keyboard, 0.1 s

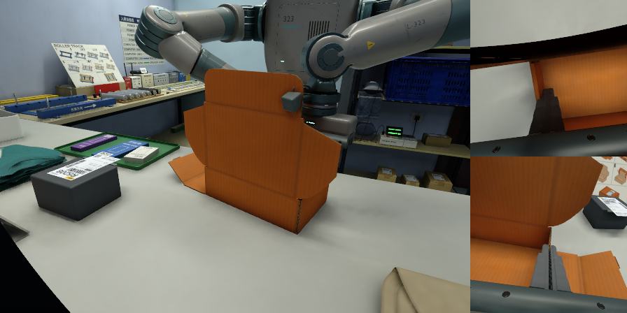R -33 259 576, -50 48 -72, -82 0 57, 2. L 147 263 464, 0 100 -1, -80 0 60, 0. Base. Camera 311, 1 37 93, 100 -2 0

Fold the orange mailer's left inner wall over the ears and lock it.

R> x2 L> f3
